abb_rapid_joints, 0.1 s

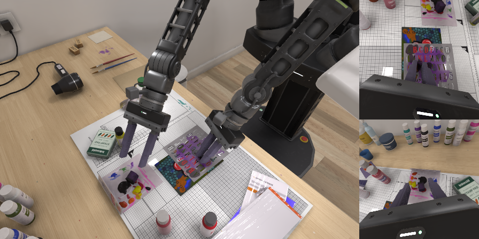R joints -4 66 4 61 -28 14 0, 816 -39 94, 66 27 -70, 37 -93 0, 52. L joints -27 53 -20 101 -46 4 43, 635 51 25, 48 -12 -87, -24 -97 0, 15. Torso joints 530. Camera 916 279 613, -42 -50 -76, -77 64 0
T_ROB_R: MoveAbsJ [-4.3,65.5,4.4,61.1,-28.0,13.7,0.0], vmax, fine, tool0;
T_ROB_R: g_MoveTo 52.1;
T_ROB_L: MoveAbsJ [-26.6,52.9,-19.9,100.6,-45.5,4.2,43.5], vmax, fine, tool0;
T_ROB_L: g_MoveTo 14.8;
Set_torso [529.9];

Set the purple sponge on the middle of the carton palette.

T_ROB_R: MoveAbsJ [-5.1,58.7,3.3,68.8,-27.7,13.1,1.1], vmax, fine, tool0;
T_ROB_R: g_MoveTo 70.2;
T_ROB_L: MoveAbsJ [-26.4,53.2,-19.7,100.4,-45.5,4.2,43.4], vmax, fine, tool0;
